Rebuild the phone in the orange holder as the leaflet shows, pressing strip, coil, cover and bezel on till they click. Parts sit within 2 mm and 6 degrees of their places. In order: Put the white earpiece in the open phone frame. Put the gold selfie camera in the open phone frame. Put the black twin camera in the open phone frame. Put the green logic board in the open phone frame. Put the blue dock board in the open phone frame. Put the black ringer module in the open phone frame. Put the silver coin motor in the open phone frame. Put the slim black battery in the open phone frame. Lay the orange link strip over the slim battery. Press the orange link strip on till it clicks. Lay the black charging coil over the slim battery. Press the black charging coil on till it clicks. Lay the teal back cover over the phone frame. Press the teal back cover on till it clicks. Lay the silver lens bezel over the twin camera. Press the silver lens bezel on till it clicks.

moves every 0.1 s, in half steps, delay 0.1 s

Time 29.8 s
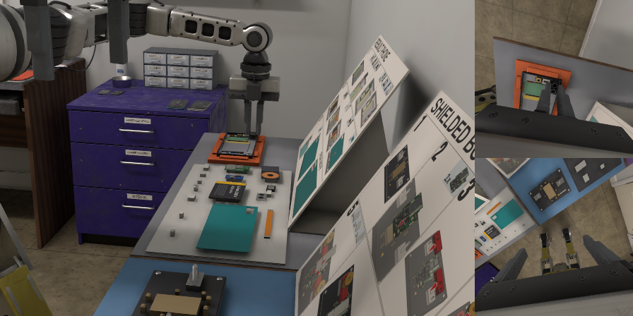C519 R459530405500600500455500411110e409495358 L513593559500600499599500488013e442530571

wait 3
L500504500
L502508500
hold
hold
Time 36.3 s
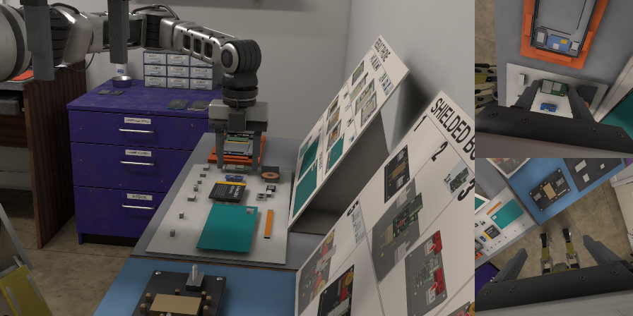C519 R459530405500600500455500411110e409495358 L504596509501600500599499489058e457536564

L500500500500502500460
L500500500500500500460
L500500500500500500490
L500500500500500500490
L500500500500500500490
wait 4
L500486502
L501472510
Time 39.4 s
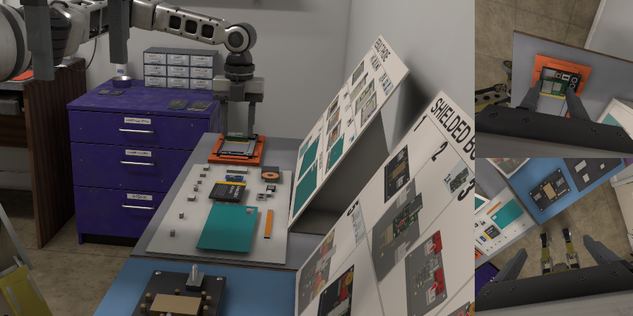C519 R459530405500600500455500411110e409495358 L504593556501600499599499489048e435526573

hold
hold
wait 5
L500500500500502502500
hold
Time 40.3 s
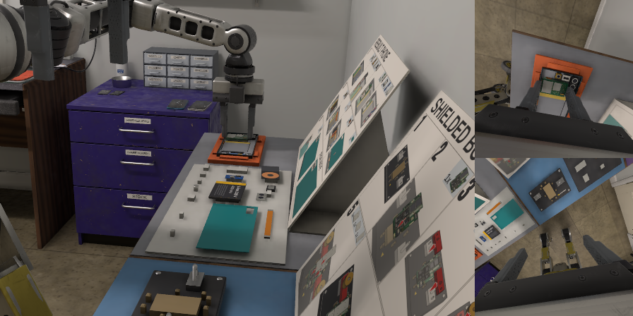C519 R459530405500600500455500411110e409495358 L504594556501600499599499489048e435526573

hold
hold
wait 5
L500498502502500498500
hold
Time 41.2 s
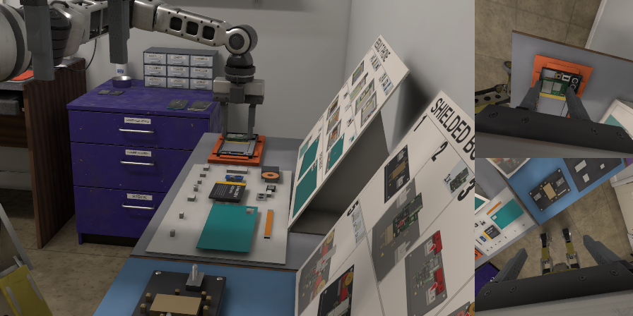C519 R459530405500600500455500411110e409495358 L504594556500600499599500488048e435526573

hold
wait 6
L500500500500498500500
hold
hold
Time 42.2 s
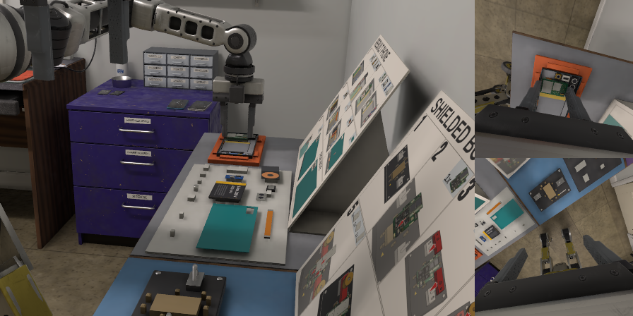C519 R459530405500600500455500411110e409495358 L504594556501600500599499489048e435526573

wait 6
L502500498498500502500
L502500498496502503500
hold
hold
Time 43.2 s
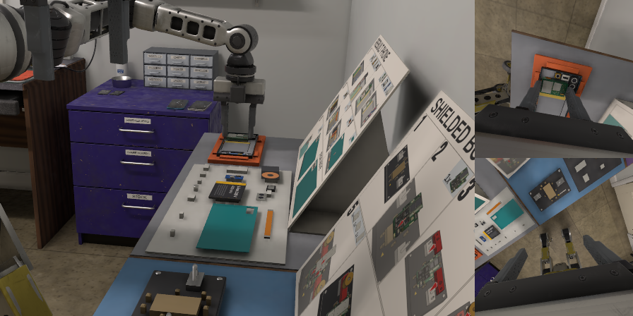C519 R459530405500600500455500411110e409495358 L504594556499600498599500488048e436527573

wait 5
L498500500
hold
L500500500500498500500
hold
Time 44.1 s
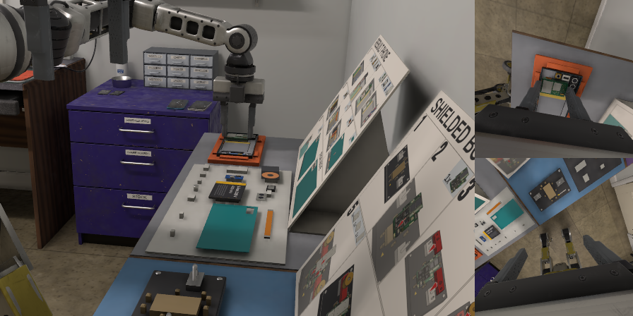C519 R459530405500600500455500411110e409495358 L504594556500600498599500488048e435526573

L500500500
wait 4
L500500500500500500514
L500500500500500500506
hold
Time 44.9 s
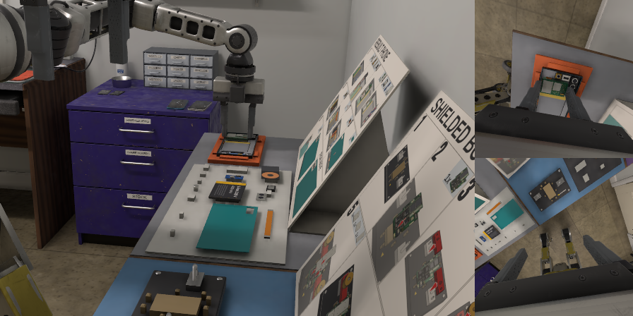C519 R459530405500600500455500411110e409495358 L504594556500600498599500489048e435526573

hold
hold
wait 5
L500486498
L501474490500500500489
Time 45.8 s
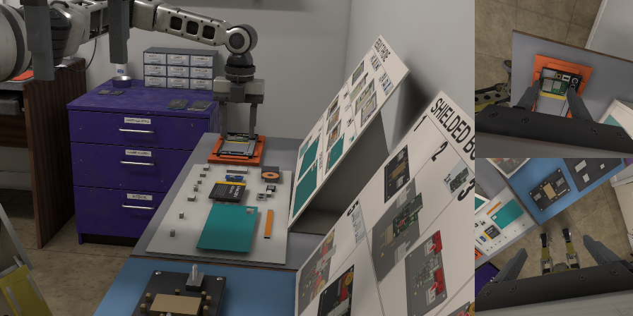C519 R459530405500600500455500411110e409495358 L504594556500600498599500489054e435526573

L498474454
L496484412
L495492392502500500500
L496496387
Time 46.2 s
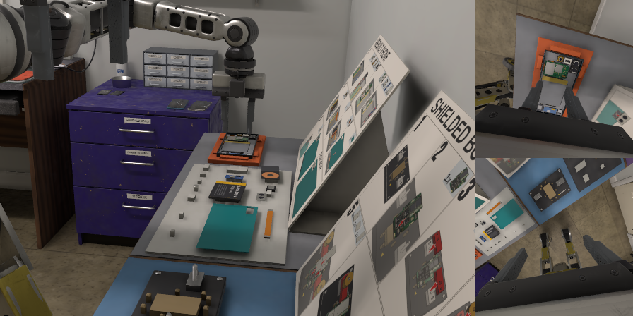C519 R459530405500600500455500411110e409495358 L504589546500600498599500489043e437527573

L497498389
L495500390
L495500392
L497502393
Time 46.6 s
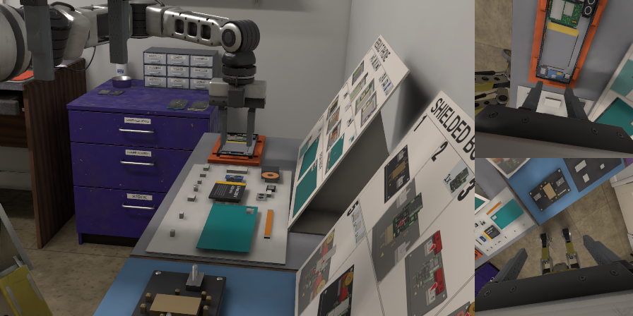C519 R459530405500600500455500411110e409495358 L503589521500600500599500489043e448532569

L499512403
L499522419
L497524448
L498520474
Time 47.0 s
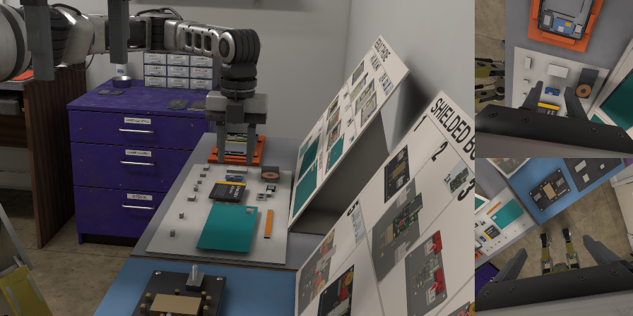C519 R459530405500600500455500411110e409495358 L503591500500600500599500489043e462538560

L499512490
hold
L500500500
hold
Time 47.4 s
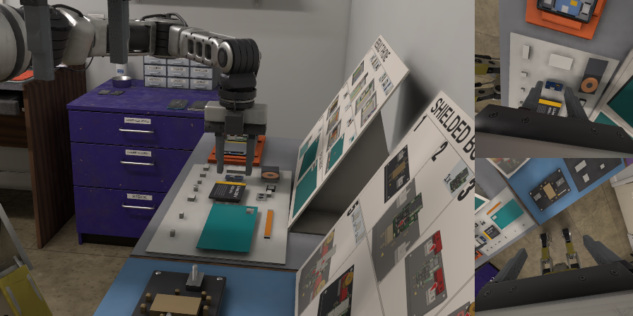C519 R459530405500600500455500411110e409495358 L503594497500600499599500489043e464540558

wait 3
L500508500
L502516500502500498500
L502512500
hold
hold
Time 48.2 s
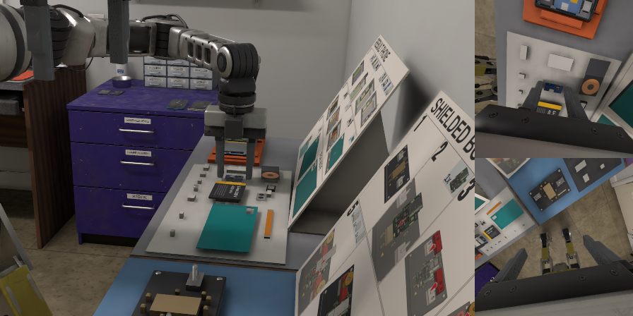C519 R459530405500600500455500411110e409495358 L503596497501600500599499489043e464541558

L500500500500500500460
L500500500500500500460
L500500500500500500466
hold
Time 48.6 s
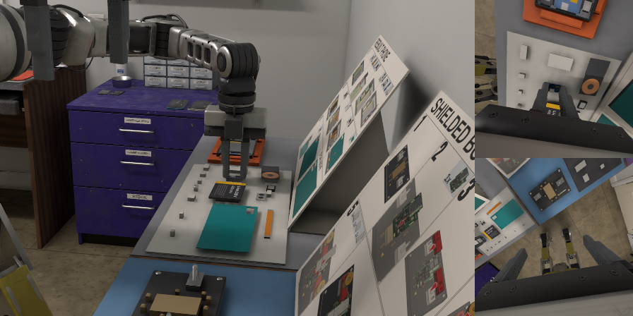C519 R459530405500600500455500411110e409495358 L503596497501600500599499489010e464541558

hold
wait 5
L500502500500500500533
hold
hold
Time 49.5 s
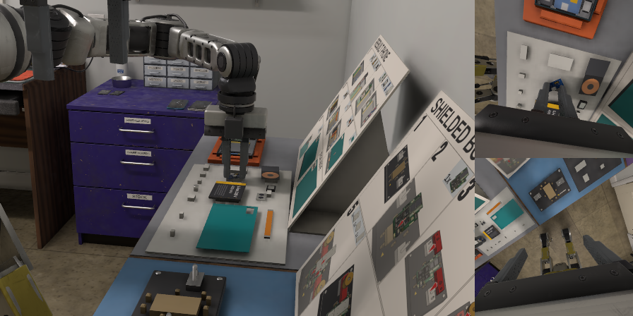C519 R459530405500600500455500411110e409495358 L503596497501600500599499489033e464541558

hold
hold
hold
L500492500
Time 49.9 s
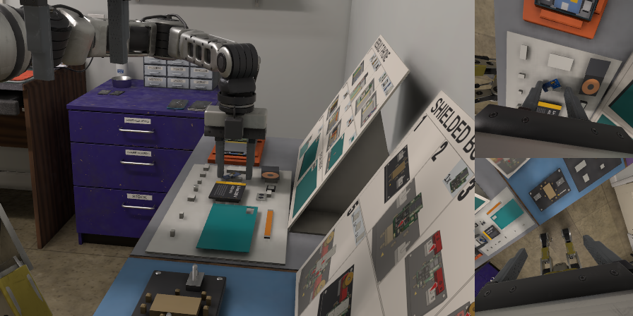C519 R459530405500600500455500411110e409495358 L503596497501600500599499489043e464541558

L500484500500500500516
L500486500
hold
hold
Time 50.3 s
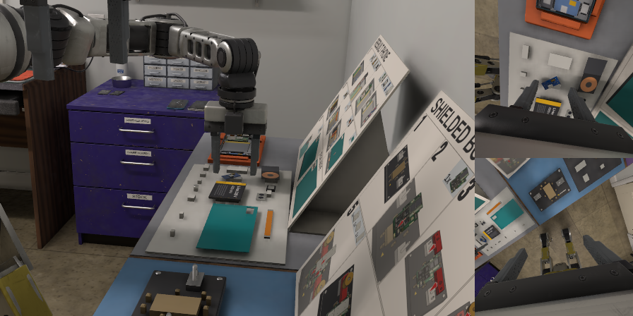C519 R459530405500600500455500411110e409495358 L503594497501600500599499489059e464540558

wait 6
L498494502
L496490503500496500484
L496490503498474500500
L496496503498452500500
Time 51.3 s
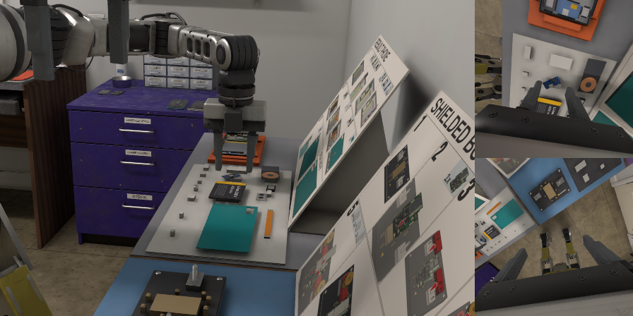C519 R459530405500600500455500411110e409495358 L502592497501600500600499492043e463540558

L496500503500442500500
L496502503500440502500
L496502503500440502500
L496504503500444500500e498492502
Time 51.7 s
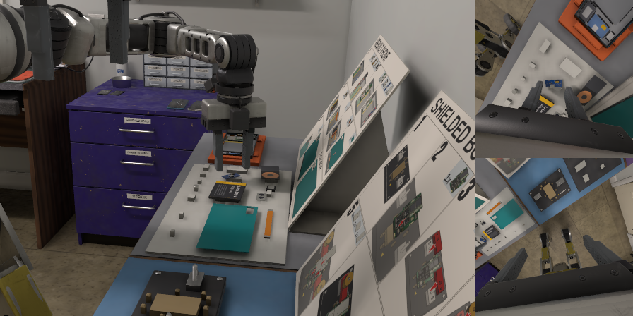C519 R459530405500600500455500411110e409495358 L501592498500600500594500535043e463540559

L498506502500464500500
L498508502
hold
L500502500
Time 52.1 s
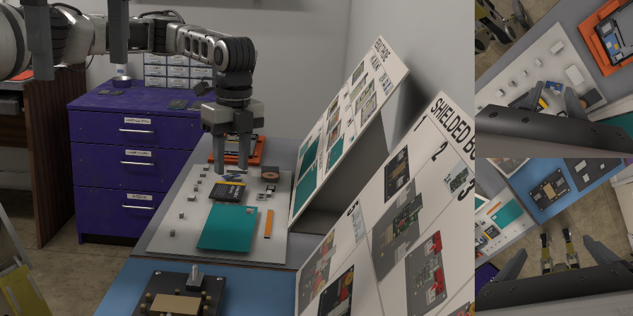C519 R459530405500600500455500411110e409495357 L501594498500600500584500555043e462539559

hold
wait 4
L502510500
L502518500
L500514500
